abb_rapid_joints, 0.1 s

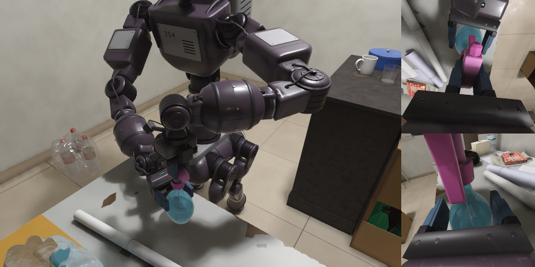R joints 72 -4 -76 46 30 18 -156, 609 338 77, 26 97 -5, 97 -26 1, 74. L joints 58 73 -45 105 -101 88 -60, 610 343 183, 1 0 -100, -97 23 -1, 22. Torso joints 188. Camera 1020 724 663, -67 -50 -55, -60 80 0
T_ROB_R: MoveAbsJ [72.0,-3.9,-75.5,45.6,30.3,18.1,-155.7], vmax, fine, tool0;
T_ROB_R: g_MoveTo 74.3;
T_ROB_L: MoveAbsJ [58.1,73.0,-44.8,105.4,-100.8,88.2,-60.3], vmax, fine, tool0;
T_ROB_L: g_MoveTo 22.2;
Set_torso [187.8];

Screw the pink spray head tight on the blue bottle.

T_ROB_R: MoveAbsJ [73.6,-3.9,-78.1,44.2,30.4,20.1,-152.9], vmax, fine, tool0;
T_ROB_R: g_MoveTo 64.8;
T_ROB_L: MoveAbsJ [58.2,72.9,-45.4,105.5,-101.1,88.0,-65.1], vmax, fine, tool0;
T_ROB_L: g_MoveTo 12.7;
